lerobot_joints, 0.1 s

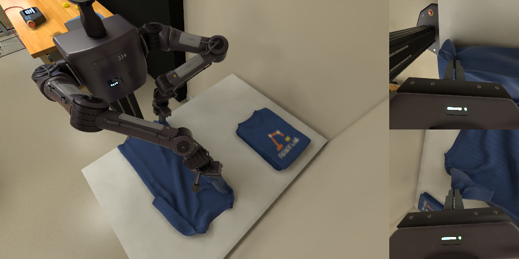R joints 103 -5 -128 49 -40 29 34, 686 63 186, 26 31 -91, -74 -54 -40, 2. L joints 88 39 -115 139 -64 -16 95, 225 95 83, -10 -14 -98, 99 0 -11, 4. Torso joints 760. Base. Camera 819 -166 942, -41 35 -84, 65 76 0
{"right_j1.pos": 102.7, "right_j2.pos": -4.6, "right_j3.pos": -128.0, "right_j4.pos": 48.9, "right_j5.pos": -39.6, "right_j6.pos": 28.7, "right_j7.pos": 33.5, "right_grip.pos": 2, "left_j1.pos": 88.3, "left_j2.pos": 39.1, "left_j3.pos": -115.3, "left_j4.pos": 139.3, "left_j5.pos": -64.2, "left_j6.pos": -15.7, "left_j7.pos": 95.1, "left_grip.pos": 4, "t1.pos": 759.5, "forward.pos": 0.0, "left.pos": 0.0, "turn_left.pos": 0.0}

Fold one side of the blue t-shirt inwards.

{"right_j1.pos": 102.6, "right_j2.pos": -4.4, "right_j3.pos": -128.8, "right_j4.pos": 49.2, "right_j5.pos": -39.2, "right_j6.pos": 28.2, "right_j7.pos": 32.6, "right_grip.pos": 0, "left_j1.pos": 88.0, "left_j2.pos": 38.4, "left_j3.pos": -115.2, "left_j4.pos": 139.0, "left_j5.pos": -64.0, "left_j6.pos": -16.0, "left_j7.pos": 95.5, "left_grip.pos": 1, "t1.pos": 759.5, "forward.pos": -0.1, "left.pos": 0.0, "turn_left.pos": 0.0}
